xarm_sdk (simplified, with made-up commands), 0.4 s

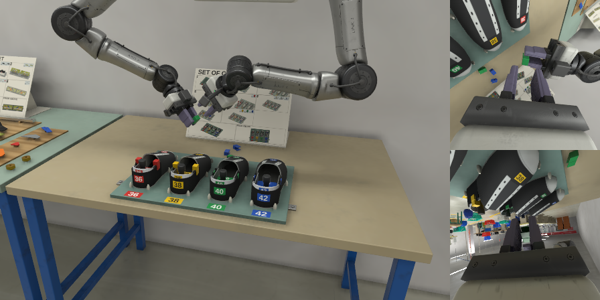R 84 -155 166, 31 64 -70, -90 43 0, 17. L 118 -91 227, -30 -63 -71, -30 -65 70, 27. Base. Camera 1134 217 538, -89 -22 -39, -24 97 2
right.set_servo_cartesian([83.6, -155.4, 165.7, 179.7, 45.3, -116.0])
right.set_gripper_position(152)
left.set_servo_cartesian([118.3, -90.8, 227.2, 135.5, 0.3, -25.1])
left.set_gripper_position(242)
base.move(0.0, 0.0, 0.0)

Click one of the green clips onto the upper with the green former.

right.set_servo_cartesian([83.5, -155.9, 165.7, 179.7, 45.3, -116.0])
right.set_gripper_position(3)
left.set_servo_cartesian([110.3, -106.7, 211.0, 134.9, 0.4, -25.1])
